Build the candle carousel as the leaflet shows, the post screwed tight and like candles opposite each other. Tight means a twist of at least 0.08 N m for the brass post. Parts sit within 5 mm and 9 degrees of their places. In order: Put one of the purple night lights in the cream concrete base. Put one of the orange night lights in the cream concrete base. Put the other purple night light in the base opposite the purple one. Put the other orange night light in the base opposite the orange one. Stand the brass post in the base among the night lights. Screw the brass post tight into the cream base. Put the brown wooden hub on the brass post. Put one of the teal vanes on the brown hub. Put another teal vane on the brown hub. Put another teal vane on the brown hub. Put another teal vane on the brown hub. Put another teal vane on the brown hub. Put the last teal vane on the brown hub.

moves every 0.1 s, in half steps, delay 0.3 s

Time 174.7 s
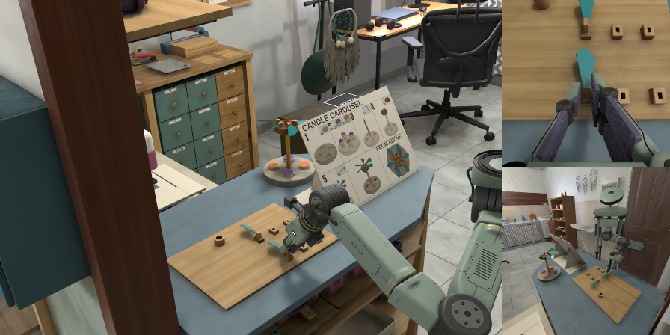C527 R514703537461580545575500566008e592686445

hold
hold
hold
R500482500
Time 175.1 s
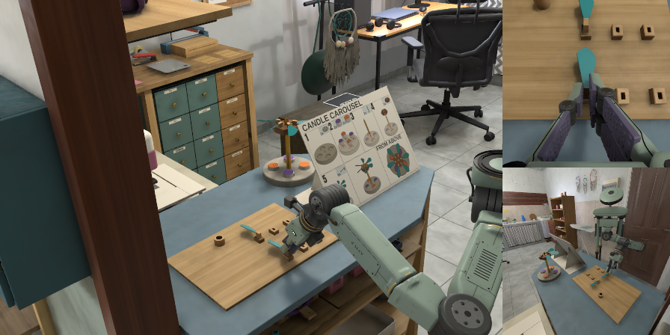C527 R514703537461580545575500566007e592686445

R499462504500502500500
R492444522500504500500
R484440544500506500500
R474444572500510500500e428460547
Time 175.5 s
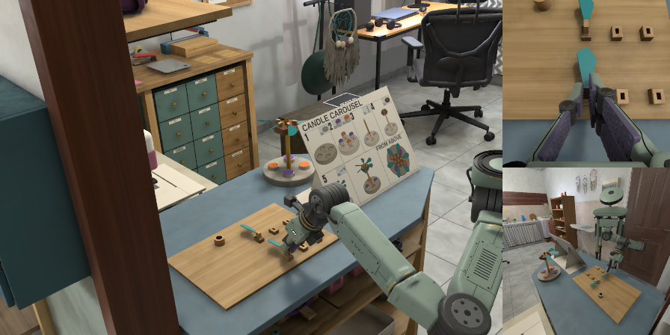C527 R514701537461580545575500566007e591686445

R465452592500510502500
R461458601502510502500
R461460601502510502500
R461462601502510502500
